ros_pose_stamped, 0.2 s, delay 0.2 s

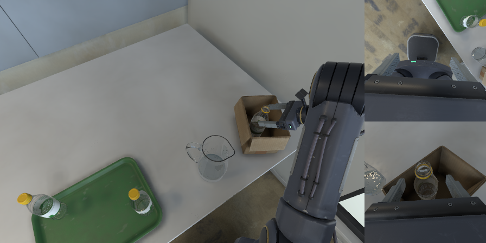R 58 -675 179, 73 -30 -61, -39 -92 0, 88. L 377 -8 464, 0 0 -100, 0 -100 0, 110. Camera 267 -151 838, 14 -54 -83, -98 -22 -3
right_pose: {position: {x: 0.0583, y: -0.6752, z: 0.1790}, orientation: {x: 0.880, y: -0.178, z: 0.432, w: 0.085}}
right_gripper: {position: 0.0877}
left_pose: {position: {x: 0.3768, y: -0.0080, z: 0.4637}, orientation: {x: 1.000, y: 0.000, z: -0.001, w: 0.000}}
left_gripper: {position: 0.1100}

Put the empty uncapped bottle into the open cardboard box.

right_pose: {position: {x: 0.0153, y: -0.6583, z: 0.2469}, orientation: {x: 0.880, y: -0.178, z: 0.431, w: 0.085}}
left_pose: {position: {x: 0.3767, y: -0.0080, z: 0.4638}, orientation: {x: 1.000, y: 0.000, z: -0.001, w: 0.001}}
